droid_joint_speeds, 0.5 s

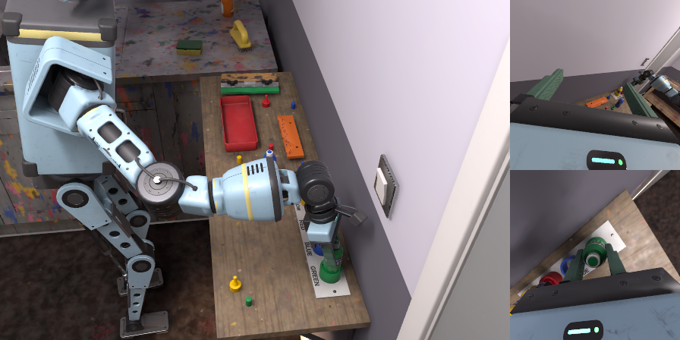R joints 66 62 -43 61 -119 81 24, 523 -642 990, 24 -16 -96, -54 -84 1, 37. L joints 85 75 -55 126 91 -24 -165, 473 211 1312, 68 -73 -11, -72 -68 13, 110. Torso joints 506. Base. Camera 178 -1293 1898, 18 72 -68, 97 -24 0

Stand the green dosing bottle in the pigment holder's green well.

[-0.06, -0.01, -0.01, -0.02, 0.00, -0.07, 0.00, 0.69, 0.00, 0.00, 0.00, 0.00, 0.00, 0.00, 0.00, 0.00, 0.000, 0.000, 0.000, 0.000]
